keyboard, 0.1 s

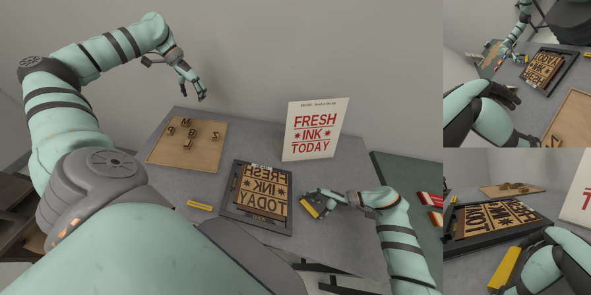R 320 576 166, -61 71 -35, -50 0 87, 44, tips 13 0 105, 13 78 106, 5 37 60. L -112 305 482, 0 100 0, -90 0 44, 54, tips 13 -6 105, 18 -73 106, 4 -73 105. Base. Head 35 50. Camera 1472, -2 79 62, 100 2 0

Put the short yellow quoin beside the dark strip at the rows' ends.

R> d5 r6 w3 x15 L> x1
